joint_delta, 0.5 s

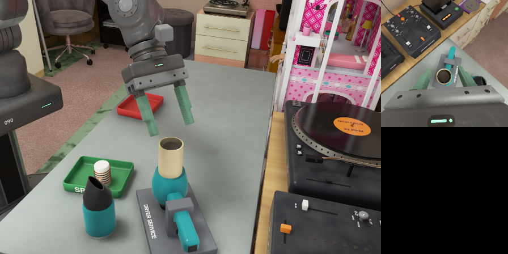R joints -5 43 72 -27 33 -138, 776 -70 1027, 56 -19 -80, -33 -94 0, 67. Torso joints 456. Camera 1101 -506 1356, -46 72 -52, 82 57 5

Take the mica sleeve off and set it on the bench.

R498511522456461542500
